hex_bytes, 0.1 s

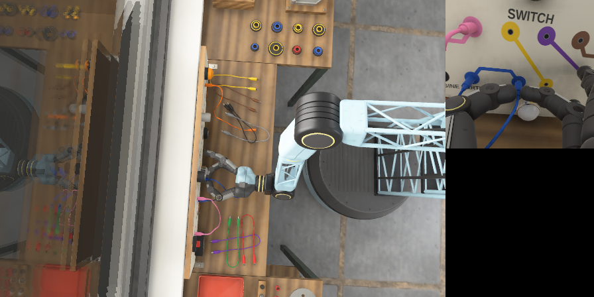R -47 1375 10, -99 11 10, 9 -6 99, 3, tips 0 -16 159, 30 94 176, 0 10 162, -30 94 176. Base. Camera 1467, 1 100 9, 100 -1 0

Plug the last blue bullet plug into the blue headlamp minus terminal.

7FE7FF8047EF87B804FFF800800800800800800800800800800800800800800800
